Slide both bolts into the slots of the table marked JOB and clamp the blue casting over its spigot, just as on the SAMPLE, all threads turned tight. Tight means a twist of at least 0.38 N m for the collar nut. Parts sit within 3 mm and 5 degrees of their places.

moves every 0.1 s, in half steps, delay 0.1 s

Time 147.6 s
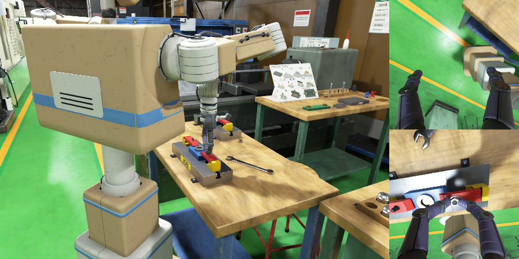C521 R512605482500600500512500401011t500486645i500514646e554507466 L392574567500600500586500450126t500575646i500426647e345495547

R501500498500622500500t500515493i500478490
R499498498500624500500e502506499
R499498498500624500500t500514494i500479491
R501500498500622500500
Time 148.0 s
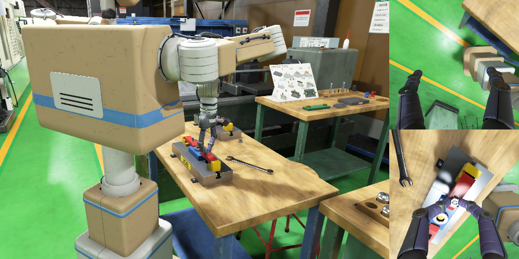C521 R512605482500600500432500427011t500487645i500514646e555509465 L392574567500600500586500450126t500575646i500426647e345495547

R501498498500622500500e503506497
R499498498502624499500i500480491
R499500498500624500500
R499500498500622500500
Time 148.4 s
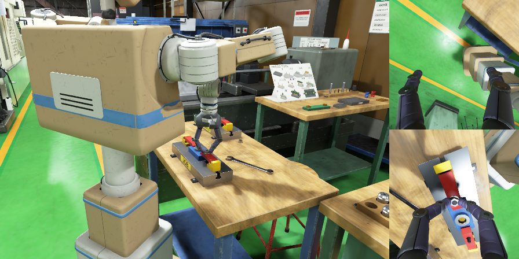C521 R512605482500600500400500504011t500486646i500514646e555510465 L392574567500600500586500450126t500575646i500426647e345495546

R501498498500624500500e498502501
R499498498500624500500
R499500498500622500500
R501500498500618500500
